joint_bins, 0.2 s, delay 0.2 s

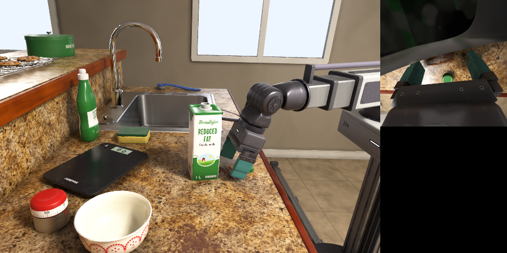R joints -24 60 58 -6 -70 18, 586 220 936, 35 4 -94, 13 -99 0, 94. Torso joints 637. Camera 704 834 1278, -1 -93 -37, -100 0 2

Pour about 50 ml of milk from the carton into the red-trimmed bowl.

127 127 127 124 134 129 255 128
